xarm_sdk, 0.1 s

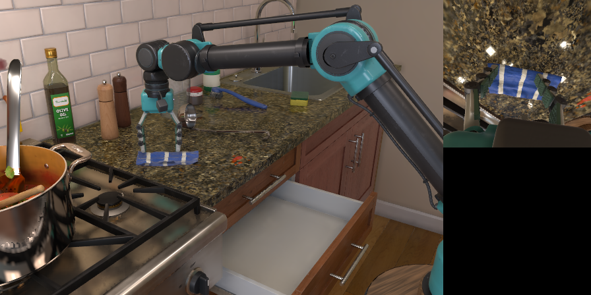R 928 329 936, 0 0 -100, -46 -89 0, 82. Camera -126 761 1414, 79 -47 -39, -51 -86 0
arm.set_servo_cartesian([928.1, 329.5, 935.7, -180.0, 0.2, -27.6])
arm.set_gripper_position(604)

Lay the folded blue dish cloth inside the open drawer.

arm.set_servo_cartesian([920.2, 314.4, 964.5, -180.0, 0.3, -27.6])
arm.set_gripper_position(443)
